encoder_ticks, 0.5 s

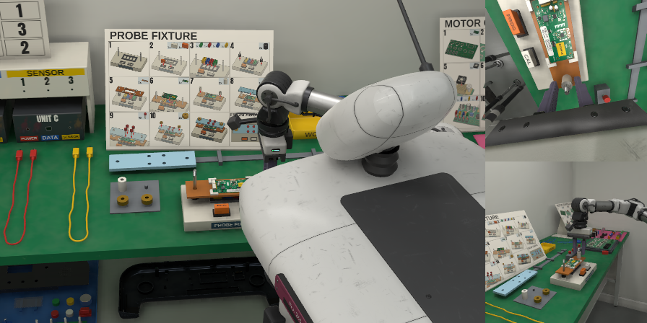R joints 66 104 -80 112 -73 94 -28, 680 -63 88, 0 0 -100, 97 -25 0, 32. Torso joints 505. Camera -642 568 1205, 74 -32 -60, -37 -93 3
2801,3233,1134,3318,1217,3112,1729,32,505

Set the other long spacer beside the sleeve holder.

2803,3227,1127,3324,1209,3106,1730,32,505
